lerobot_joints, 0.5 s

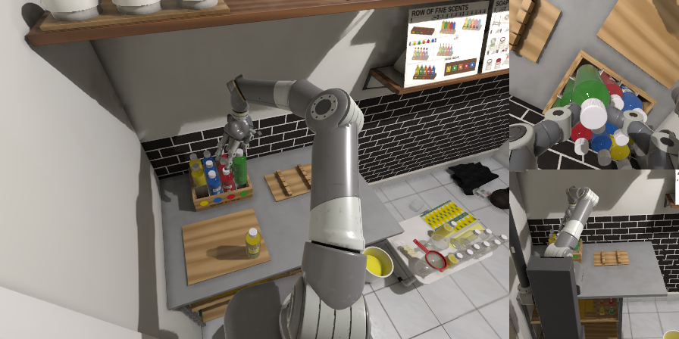R joints 26 63 53 71 -68 83 -123, 725 43 314, -5 8 -100, -57 82 10, 24, tips 0 -26 175, 30 98 175, 0 22 177, -30 95 176. Torso joints 963. Base. Camera 16 139 1028, 63 -15 -76, -23 -97 0
{"j1.pos": 26.3, "j2.pos": 62.8, "j3.pos": 53.4, "j4.pos": 70.9, "j5.pos": -67.8, "j6.pos": 83.0, "j7.pos": -122.8, "grip.pos": 16, "thumb_x.pos": 0.0, "thumb_y.pos": -25.8, "thumb_z.pos": 175.0, "index_x.pos": 30.3, "index_y.pos": 98.1, "index_z.pos": 175.5, "middle_x.pos": 0.0, "middle_y.pos": 21.5, "middle_z.pos": 177.4, "ring_x.pos": -30.3, "ring_y.pos": 94.6, "ring_z.pos": 176.1, "t1.pos": 962.7, "forward.pos": 0.0, "left.pos": 0.0, "turn_left.pos": 0.0}

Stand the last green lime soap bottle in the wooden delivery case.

{"j1.pos": 26.2, "j2.pos": 66.6, "j3.pos": 52.9, "j4.pos": 71.9, "j5.pos": -70.1, "j6.pos": 78.8, "j7.pos": -119.5, "grip.pos": 6, "thumb_x.pos": 0.0, "thumb_y.pos": -2.7, "thumb_z.pos": 165.6, "index_x.pos": 30.3, "index_y.pos": 98.0, "index_z.pos": 175.5, "middle_x.pos": 0.0, "middle_y.pos": -13.5, "middle_z.pos": 160.4, "ring_x.pos": -30.3, "ring_y.pos": 94.4, "ring_z.pos": 176.2, "t1.pos": 961.1, "forward.pos": 0.2, "left.pos": 0.0, "turn_left.pos": 0.0}
